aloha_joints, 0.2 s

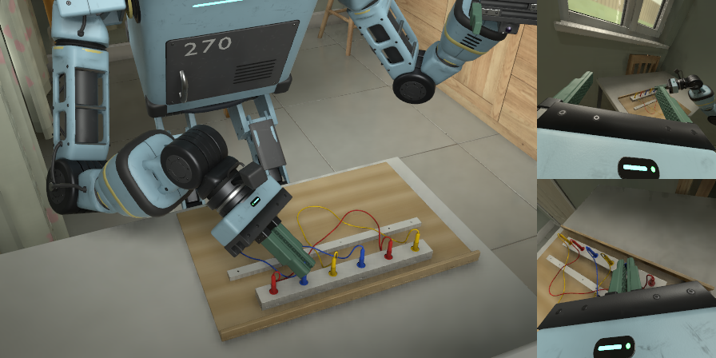R joints 60 16 -30 111 -150 70 4, 594 -60 815, 64 50 -58, 62 -79 -1, 4. L joints 35 30 46 134 -88 75 -20, 436 369 1023, 81 -59 -7, -59 -81 2, 110. Torso joints 323. Camera 1063 -271 1354, -75 26 -61, 35 94 -2
[0.613, 0.517, 0.796, 2.339, -1.539, 1.314, -0.354, 1.00, 1.055, 0.283, -0.522, 1.943, -2.621, 1.229, 0.062, 0.04, 0.323]

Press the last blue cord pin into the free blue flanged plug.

[0.614, 0.518, 0.795, 2.338, -1.539, 1.314, -0.352, 1.00, 1.064, 0.281, -0.528, 1.939, -2.621, 1.249, 0.066, 0.17, 0.322]
